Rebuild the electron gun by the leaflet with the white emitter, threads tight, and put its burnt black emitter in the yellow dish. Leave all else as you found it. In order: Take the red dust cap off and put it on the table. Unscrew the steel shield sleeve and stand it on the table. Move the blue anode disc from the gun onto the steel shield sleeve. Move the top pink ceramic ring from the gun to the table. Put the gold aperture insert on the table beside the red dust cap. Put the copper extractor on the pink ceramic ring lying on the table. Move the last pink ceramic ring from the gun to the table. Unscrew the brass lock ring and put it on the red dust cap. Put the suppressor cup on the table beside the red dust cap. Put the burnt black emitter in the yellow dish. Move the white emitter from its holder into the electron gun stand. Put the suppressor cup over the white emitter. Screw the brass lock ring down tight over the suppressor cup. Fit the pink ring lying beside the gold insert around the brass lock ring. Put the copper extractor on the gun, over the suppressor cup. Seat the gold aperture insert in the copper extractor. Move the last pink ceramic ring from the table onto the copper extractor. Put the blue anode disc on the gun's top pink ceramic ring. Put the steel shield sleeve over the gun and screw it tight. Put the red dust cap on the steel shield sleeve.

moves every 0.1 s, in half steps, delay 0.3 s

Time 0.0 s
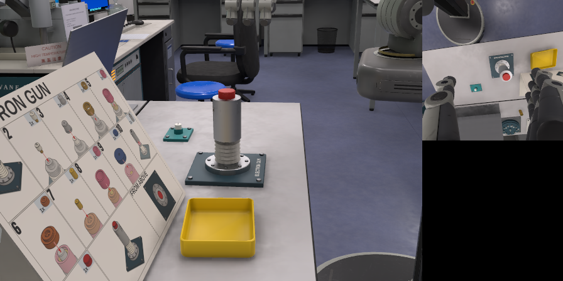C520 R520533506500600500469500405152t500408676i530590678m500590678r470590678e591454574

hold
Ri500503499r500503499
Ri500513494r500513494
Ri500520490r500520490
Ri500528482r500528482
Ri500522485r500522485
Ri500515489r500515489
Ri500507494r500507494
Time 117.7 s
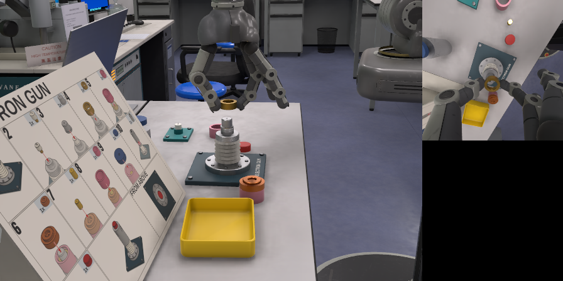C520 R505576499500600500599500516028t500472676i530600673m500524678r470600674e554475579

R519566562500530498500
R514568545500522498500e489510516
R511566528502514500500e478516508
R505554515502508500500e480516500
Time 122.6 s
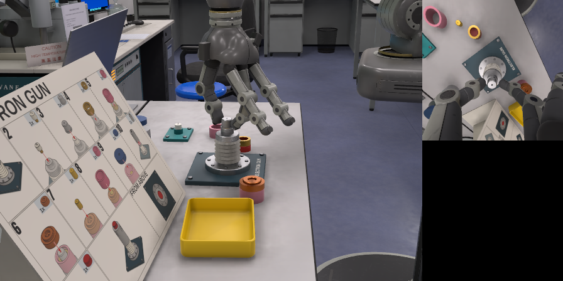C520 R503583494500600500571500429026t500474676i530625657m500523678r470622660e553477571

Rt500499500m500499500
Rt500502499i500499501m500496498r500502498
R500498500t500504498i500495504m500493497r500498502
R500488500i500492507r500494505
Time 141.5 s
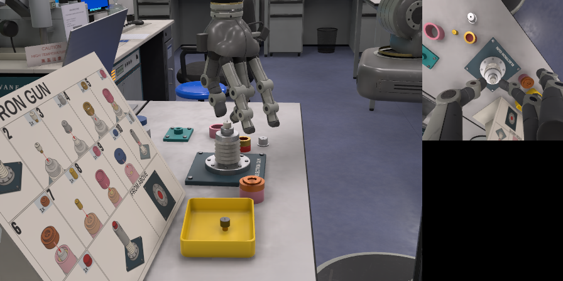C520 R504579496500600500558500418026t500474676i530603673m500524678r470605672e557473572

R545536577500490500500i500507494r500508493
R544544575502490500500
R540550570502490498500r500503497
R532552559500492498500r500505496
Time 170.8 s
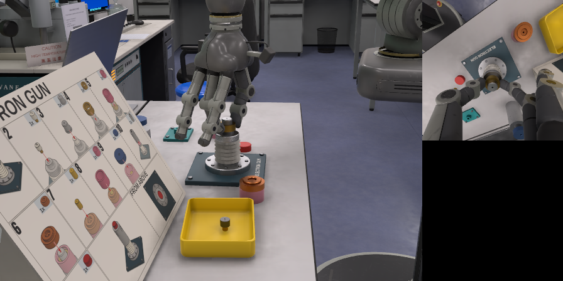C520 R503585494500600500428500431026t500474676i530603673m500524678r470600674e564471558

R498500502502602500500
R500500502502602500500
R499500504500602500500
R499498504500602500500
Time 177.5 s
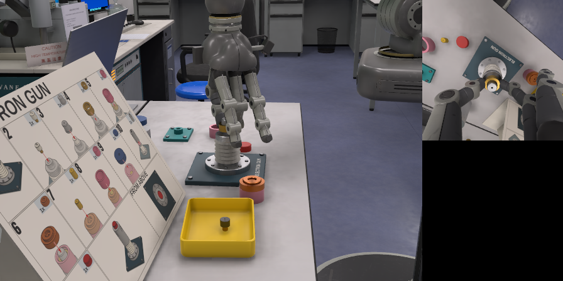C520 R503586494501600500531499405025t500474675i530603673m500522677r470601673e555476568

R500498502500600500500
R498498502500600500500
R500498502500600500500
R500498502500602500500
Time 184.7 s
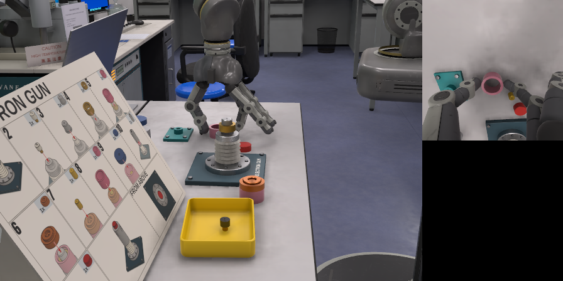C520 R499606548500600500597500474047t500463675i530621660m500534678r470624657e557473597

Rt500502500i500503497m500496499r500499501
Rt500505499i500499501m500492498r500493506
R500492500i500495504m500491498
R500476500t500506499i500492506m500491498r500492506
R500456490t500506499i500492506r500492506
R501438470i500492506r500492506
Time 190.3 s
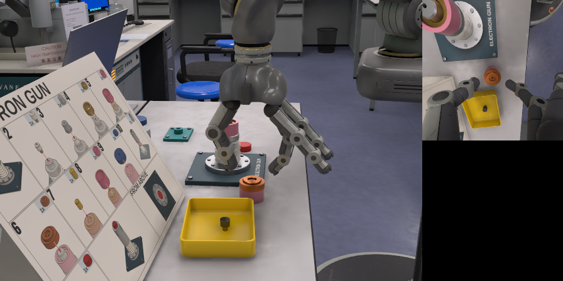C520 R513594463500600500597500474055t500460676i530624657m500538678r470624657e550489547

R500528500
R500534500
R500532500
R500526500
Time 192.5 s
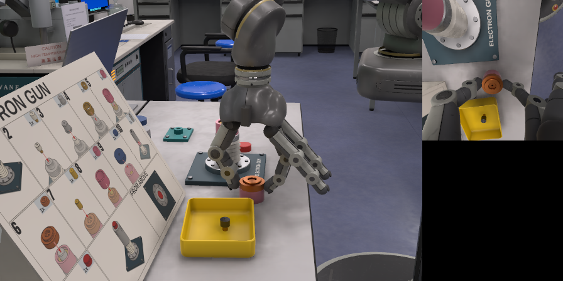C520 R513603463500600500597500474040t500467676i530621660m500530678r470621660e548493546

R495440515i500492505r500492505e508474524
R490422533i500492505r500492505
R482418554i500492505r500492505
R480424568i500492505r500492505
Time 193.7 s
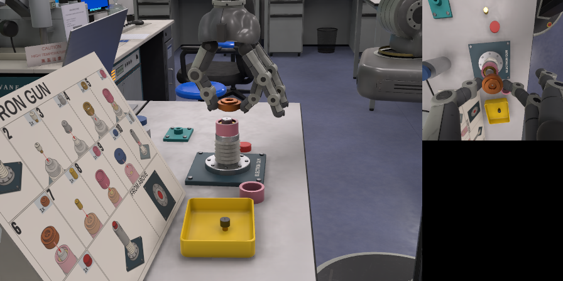C520 R503574493499600499597500474039t500467676i530597676m500530678r470598676e557474570

Rr500497501
hold
hold
R500502500
R500508500
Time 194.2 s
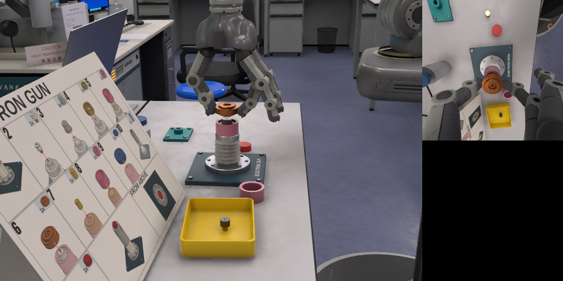C520 R503578495500600500597500474039t500467676i530595677m500530678r470595676e556474571

R500514500
R500516500
R502516502
R502514502
R500508500
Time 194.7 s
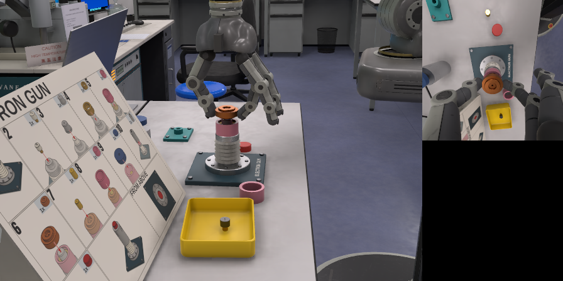C520 R503579494500600500597500474039t500467676i530595677m500530678r470594676e555475571

hold
R500500500
hold
Rt500505499m500492498
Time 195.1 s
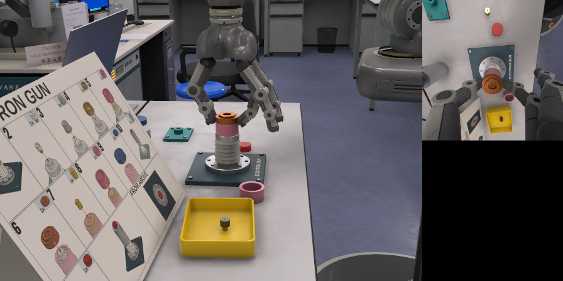C520 R503582495500600500597500474039t500467676i530595677m500530678r470594676e554476570

Rt500502500m500497500
Rt500499500m500501500
Rt500498500m500502500
R500498500t500496500m500503500
R500484500t500495500m500504500
R502468502i500515492m500505500r500514493
R503456515t500497500i500522487r500520489
R505456531i500523486r500522486
R507484562i500515489r500516489
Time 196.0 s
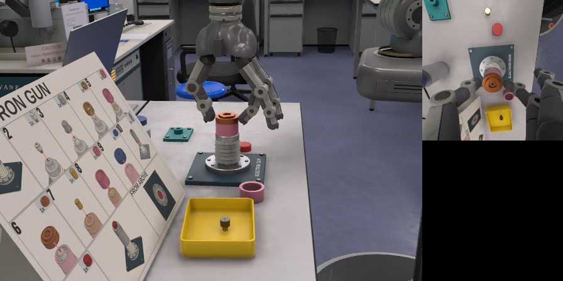C520 R503580495500600500597500474048t500463676i530595676m500534678r470595676e555475571

R511516587i500510492r500511491
R511536597i500506495r500507494
R512544593
R513552588
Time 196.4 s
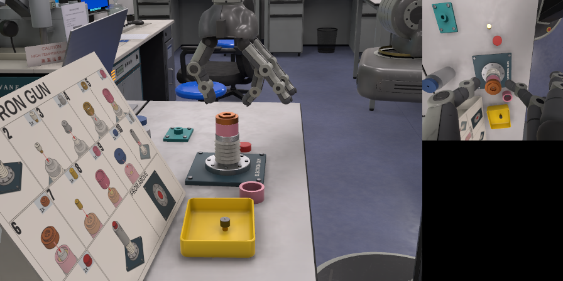C520 R504575505499600500597501474053t500461676i530619662m500537678r470619662e560470576

R512558583
R510564571r500501499
R507564554i500500499
R504554533
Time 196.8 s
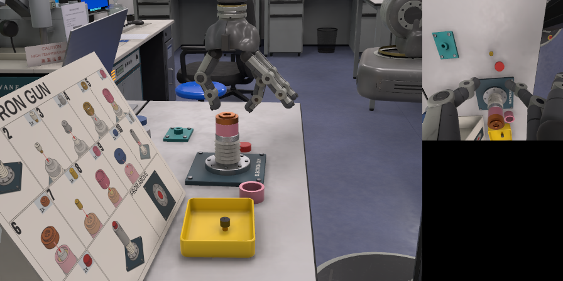C520 R507585525500600500597500474053t500461676i530624657m500537678r470624657e565466586

R502538514i500501499
R501520504i500503497
Ri500503497
Ri500505496
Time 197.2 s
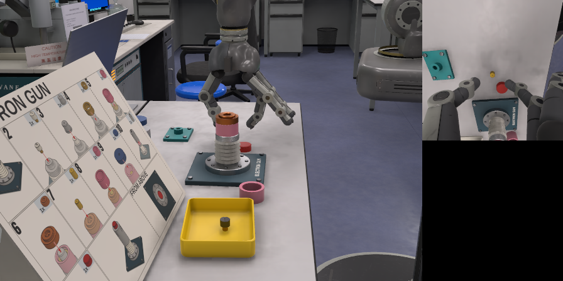C520 R508598535500600500597500474053t500461676i530621661m500537678r470624657e563467591

Ri500503497
R500502500t500504500i500504496m500496500
R500516502t500512500m500488500
R502530502t500512500m500488500
R502530502t500504500m500497500
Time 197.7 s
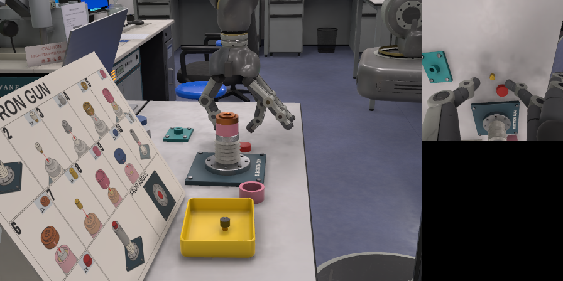C520 R508600535500600500597500474053t500461676i530622660m500537678r470625657e562468591

R500522500t500504499i500503497m500494498r500498502
R500510500t500503500i500505495m500496500r500500501
R500502500t500503499i500505496m500496499
Rt500505499i500503498m500494499r500495504
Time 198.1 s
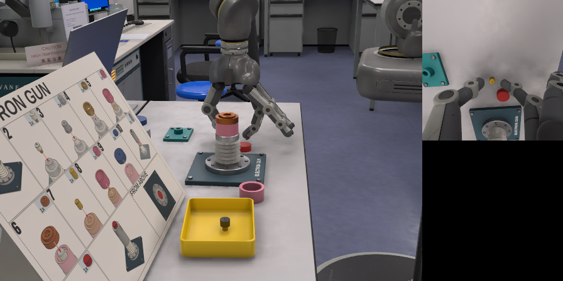C520 R508605536500600500597500474033t500471676i530620661m500527678r470625657e559470590

Rt500502500i500505495m500499500r500500499
Rt500501500i500503497m500498500r500499500
Rt500503501i500503497m500498501r500504497
Rm500497501
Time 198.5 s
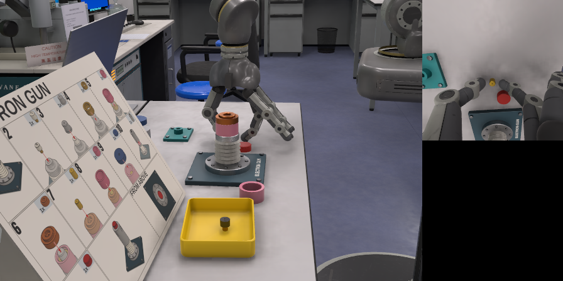C520 R508606536500600500597500474026t500473675i530621660m500523677r470624658e558471590

Rt500504501m500497501
Rt500505500m500496500
Rt500505500m500495500
Rt500505500m500495500
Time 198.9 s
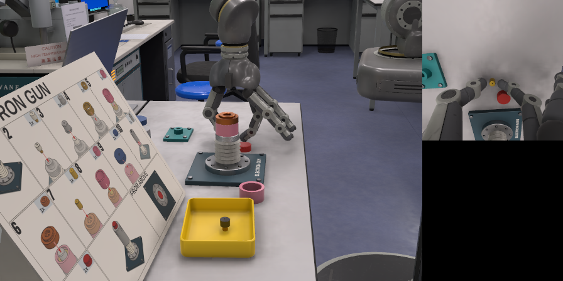C520 R508606536500600500597500474021t500476676i530624657m500520678r470625656e558471590

Rt500505500m500495500
Rt500501499m500498499
Rt500503498i500498502m500494497r500498502
R500498500t500505498i500493506m500491496r500493506
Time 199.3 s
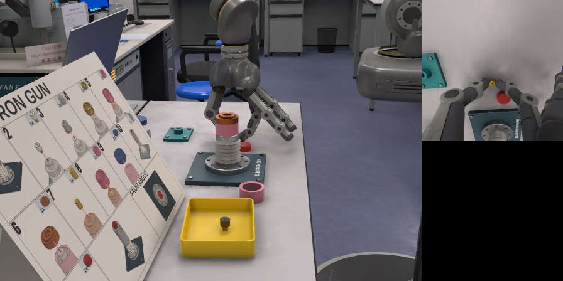C520 R508606536500600500597500474011t500481676i530624657m500516678r470625657e558471590

R500484500r500491508
R501466496t500506498i500492506r500491507
R499444484i500492506r500492506
R496428467i500492506r500492506
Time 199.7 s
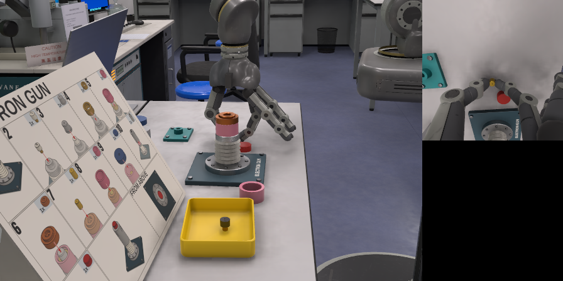C520 R508606536500600500597500474009t500482676i530622659m500514678r470623659e558471590

R493422448i500492505r500492505
R491426435i500492505r500492505
R490432427i500492505r500496503
R490438421i500492505r500494503
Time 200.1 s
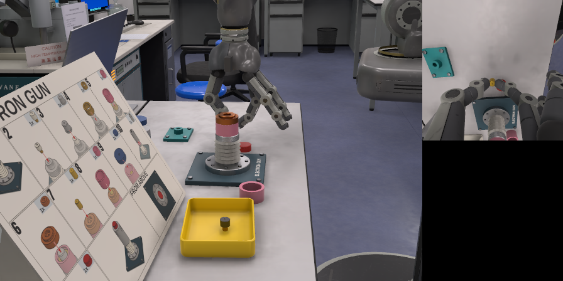C520 R508595532499600500597500474009t500482676i530613666m500514678r470613667e564467590

R488446417i500492504r500496502
R487454414r500501499
R488468417
R491484425i500496501
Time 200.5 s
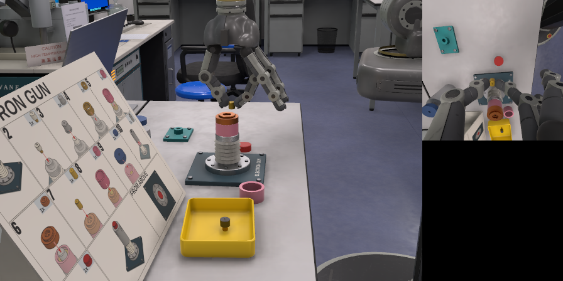C520 R506579516500600500597500474009t500482676i530603672m500514678r470607671e564466583

R493504450
R496518475
R499516492
hold
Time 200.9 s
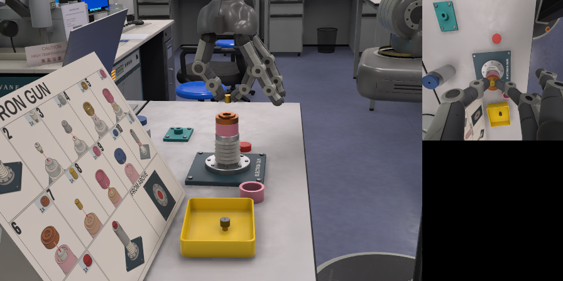C520 R504572498500600500597500474009t500482676i530597675m500514678r470602674e559471573

hold
hold
R500502500
R500506500
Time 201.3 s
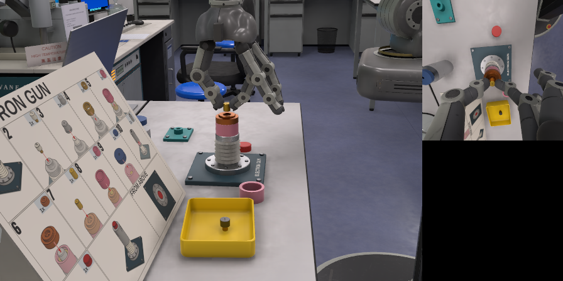C520 R503574495500600500597500474009t500482676i530594676m500514678r470603674e557473571

R500510500
R500512500
R500508500
hold
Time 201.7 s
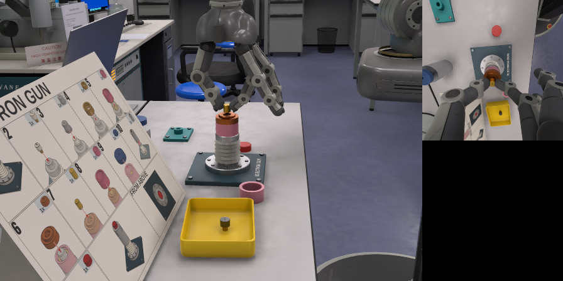C520 R503575494500600500597500474009t500482676i530594676m500514678r470603674e557473571

hold
Rt500503499m500496499r500503498
Rt500499500m500499500r500501500
Rt500498500m500502500
Rt500497500m500503500
Rt500497500m500505500
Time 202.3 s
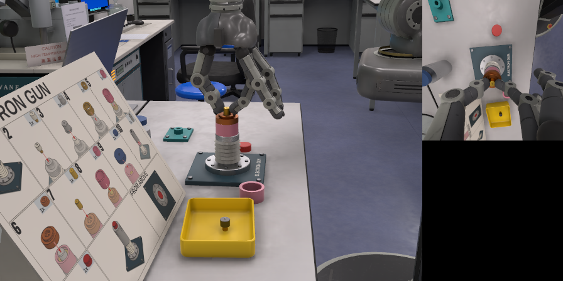C520 R503577494500600500597500474009t500482676i530594676m500514677r470602674e556474571

Rt500497500i500502499m500505500
Ri500506498m500505501r500503498
Ri500508496m500504501r500506496
Ri500517491r500513491
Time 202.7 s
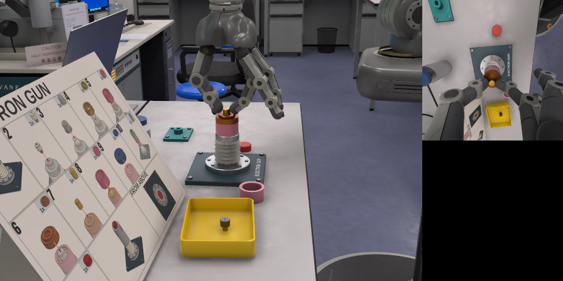C520 R503577494500600500597500474014t500479676i530594676m500516677r470603673e556474571

Ri500519488m500501500r500513491
Ri500518488r500512491
Ri500512491r500509492
Ri500508494
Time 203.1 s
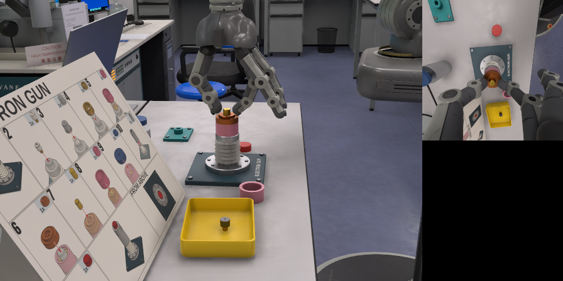C520 R503577494500600500597500474021t500477676i530603672m500521678r470609670e556474571

R500490502t500492500i500505496m500508500r500505496
R500474502t500483500m500517500r500503497
R507470483500504500500m500516500r500506495
R516482454500510500500t500488500i500501499
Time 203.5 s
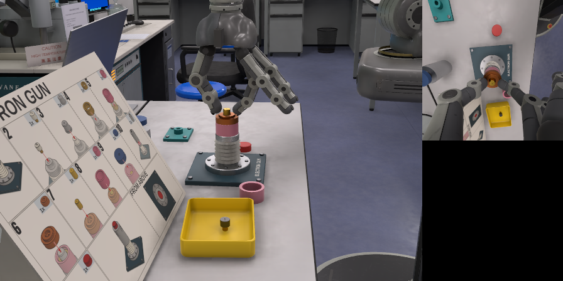C520 R503577494500600500597500474021t500477676i530622659m500521678r470619662e556474571

R523506429500516500500i500502498
R525532417500520500500r500503497
R525552415500520500500
R524564419500518500500i500503497
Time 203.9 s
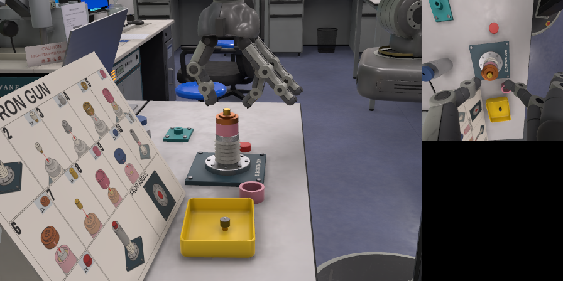C520 R505572490500600500596500470052t500462676i530623659m500537678r470622660e558473568

R522570431500516500500r500503497
R518572444498512502500
R513564462498508502500
R507550483
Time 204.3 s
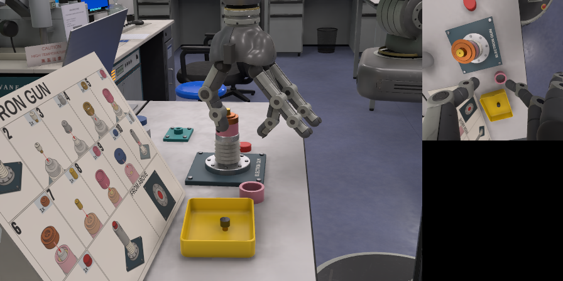C520 R510582472500600501590500456055t500459676i530622659m500538678r470622660e554482554

R503530494498502502500
R500512500
hold
hold
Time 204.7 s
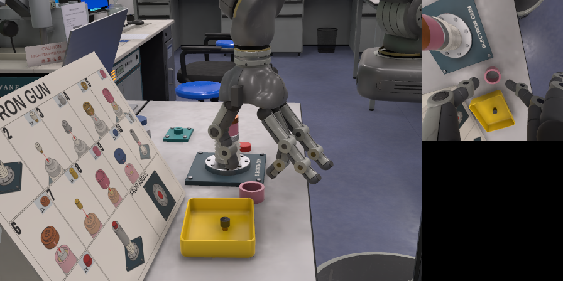C520 R513596463500600501587500450056t500459676i530622659m500538678r470622659e551490546

hold
R500512502
R500528502e488516500
R500534500
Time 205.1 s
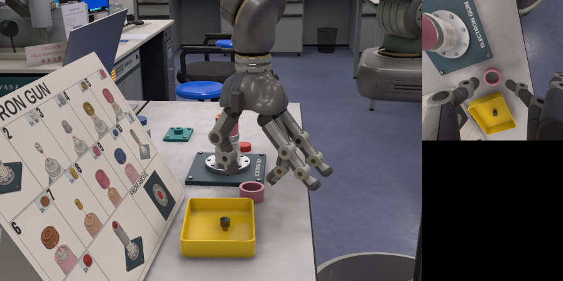C520 R513597463500600500586500450056t500459676i530622659m500538678r470622659e551490546

R500532500
R502524500
R500516500
R500508500
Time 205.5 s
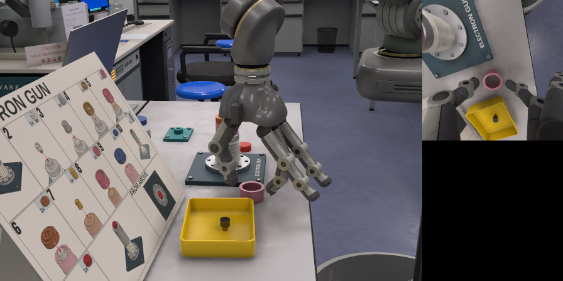C520 R513603463500600500586500450056t500459676i530622659m500538678r470622659e549493546

hold
hold
hold
Rt500505500i500503498m500496500r500503497
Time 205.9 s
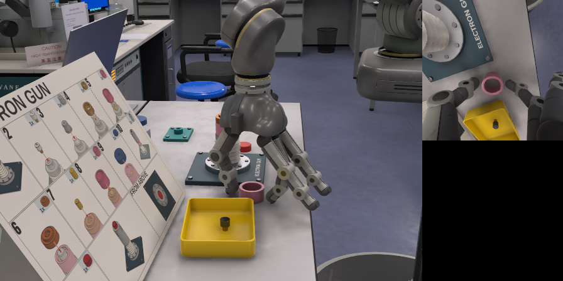C520 R513606463500600500587500450056t500459676i530622659m500538678r470622659e548494545

Rm500495500
Rt500506500
Rt500506500m500495500r500503497
Rt500506500m500495500
Rt500506500m500495500
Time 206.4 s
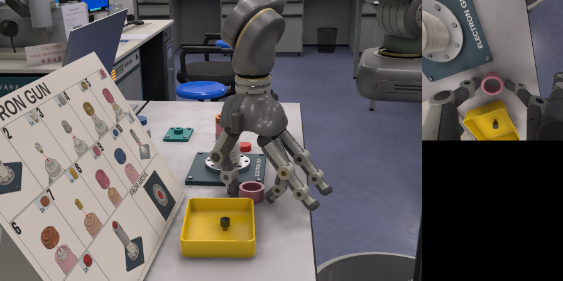C520 R513606463500600500587500450049t500463676i530624658m500535678r470622660e548494545

Rt500502499m500498499
Rt500504498i500497503m500494498r500502498
R500496502t500506498i500493506m500490497r500497502
R500484502i500493506r500493505
R500466502i500492506r500493505
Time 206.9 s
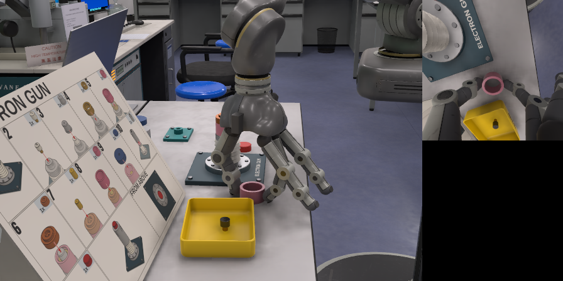C520 R513606463500600500586500450042t500467677i530625657m500532678r470621660e548494545

R498442512i500492506m500491498r500496503
R494424523i500492506r500499501
R489416537i500492505
R483416548i500492505r500501499
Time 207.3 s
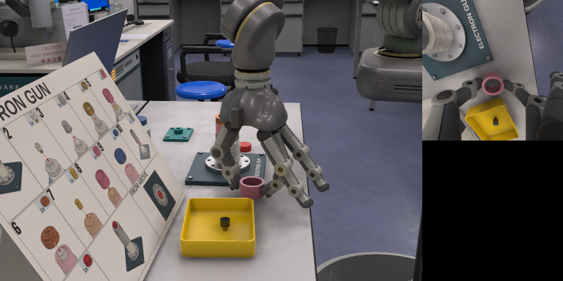C520 R513603463500600500587500450040t500467676i530617663m500531678r470610669e549492546

R482420556i500492505
R481424562i500492505
R480430568i500492504r500497502
R479440571r500495503
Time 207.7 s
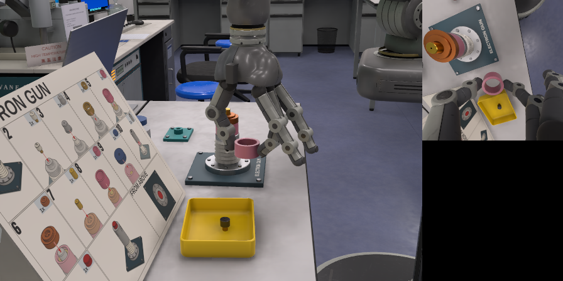C520 R510585470499600499587500450040t500467676i530608670m500531678r470608670e553482554

R477460571
R480484566i500496501r500498501
R486508542r500498501
R495522517
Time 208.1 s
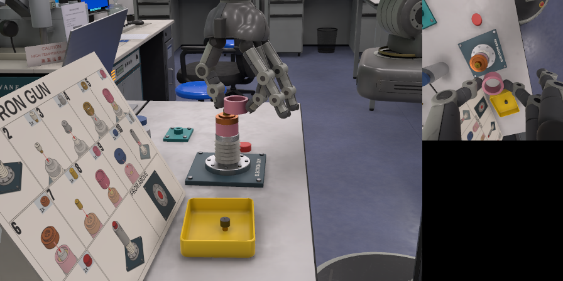C520 R506570485499600499587500450040t500467676i530598675m500531678r470606671e559473565

R497518504
Rr500498501
hold
hold
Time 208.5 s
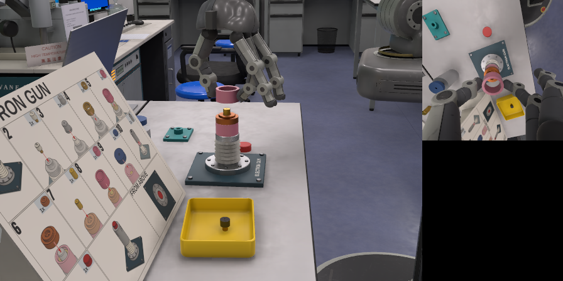C520 R503570494500600499587500450040t500467676i530594676m500531678r470603673e560471570

R500502500
R498506502
R498512502
R500514500
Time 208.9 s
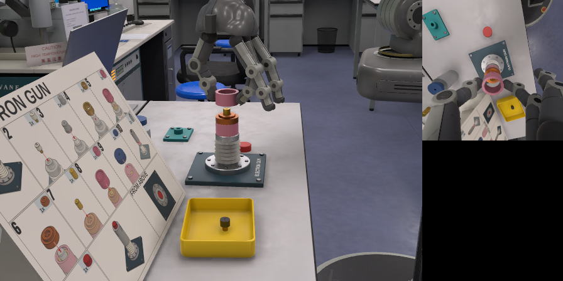C520 R503571495500600500587500450040t500467676i530594676m500531678r470601674e560471570

R502516500
R502516500
R500516500
R498514500
